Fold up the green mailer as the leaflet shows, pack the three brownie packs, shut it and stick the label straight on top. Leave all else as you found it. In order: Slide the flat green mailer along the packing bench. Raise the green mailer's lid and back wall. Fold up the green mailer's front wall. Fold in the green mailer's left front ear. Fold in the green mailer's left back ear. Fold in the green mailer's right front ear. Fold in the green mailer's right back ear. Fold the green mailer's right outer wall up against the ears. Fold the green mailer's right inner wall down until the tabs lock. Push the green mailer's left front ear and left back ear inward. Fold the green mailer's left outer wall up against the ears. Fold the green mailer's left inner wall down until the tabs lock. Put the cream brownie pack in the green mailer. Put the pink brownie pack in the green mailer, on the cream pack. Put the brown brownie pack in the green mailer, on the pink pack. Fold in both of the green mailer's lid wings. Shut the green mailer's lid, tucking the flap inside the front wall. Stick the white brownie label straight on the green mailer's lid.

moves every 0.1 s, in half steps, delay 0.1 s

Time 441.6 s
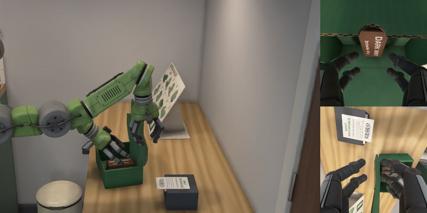C522 R498666571511598514404514475030t519477647i518523646m482522646r482478646e425635539 L473699605569569520472501596055t518535647i518464647m482464646r482536646e355670610

L474408559500526513500t500495500i500505500m500505500r500495500
L485408574502538520500t500497500i500505500m500505500r500496500
L494412579504548524500t500497499i500505499m500504499r500496499
L498420577507556526500t500492498i500511497m500511497r500489497
L502434572511564530500t500499500i500502500m500501500r500499500
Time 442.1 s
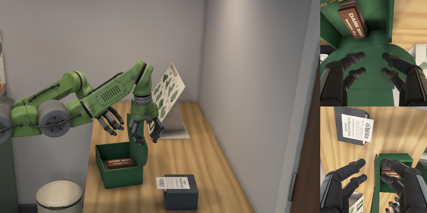C522 R498666571511598514404514475030t519477647i518523646m482522646r482478646e425635539 L468679619564576506493498600033t518524647i518475647m482476646r482525646e359662614

L506448565516570531500t500502501i500498501
L511466556520572529500r500504502
L516480547522572526500m500498501
L521494541526570522500
L523500540529570519500
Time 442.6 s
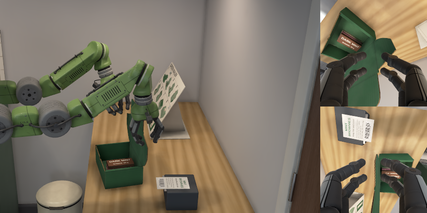C522 R498666571511598514404514475030t519477647i518523646m482522646r482478646e425636539 L470666636535592484559491580029t518523647i518478646m482478646r482523647e382643625

L527502543532570514500
L524498543531566510500
L514498527520540507500
L504500508510514501500
hold
